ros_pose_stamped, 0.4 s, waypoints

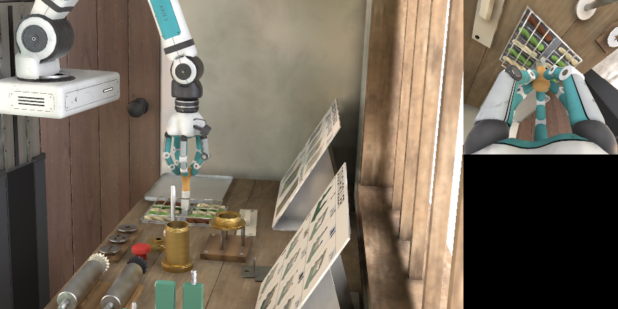R 428 44 944, 0 0 -100, -100 9 0, 25, tips 0 -20 146, 20 -6 146, 13 17 147, -12 16 146, -19 -6 146. Base. Camera 1071 -1640 1423, -29 93 -24, 95 30 2
pose: {position: {x: 0.4281, y: 0.0438, z: 0.9441}, orientation: {x: -0.674, y: 0.739, z: 0.002, w: 0.000}}
gripper: {position: 0.0249}
thumb: {thumb_x: 0.0000, thumb_y: -0.0202, thumb_z: 0.1463}
index: {index_x: 0.0199, index_y: -0.0063, index_z: 0.1458}
middle: {middle_x: 0.0126, middle_y: 0.0166, middle_z: 0.1470}
ring: {ring_x: -0.0118, ring_y: 0.0165, ring_z: 0.1463}
little: {little_x: -0.0189, little_y: -0.0062, little_z: 0.1465}
base: {forward: 0.0000, left: 0.0000, turn_left: 0.000}

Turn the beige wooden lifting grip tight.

pose: {position: {x: 0.4283, y: 0.0435, z: 0.9417}, orientation: {x: -0.548, y: 0.836, z: 0.001, w: -0.001}}
gripper: {position: 0.0101}
thumb: {thumb_x: 0.0000, thumb_y: -0.0003, thumb_z: 0.1348}
index: {index_x: -0.0040, index_y: 0.0017, index_z: 0.1309}
middle: {middle_x: -0.0047, middle_y: -0.0075, middle_z: 0.1287}
ring: {ring_x: 0.0043, ring_y: -0.0055, ring_z: 0.1290}
little: {little_x: 0.0071, little_y: 0.0023, little_z: 0.1293}
base: {forward: -0.0001, left: 0.0002, turn_left: 0.000}
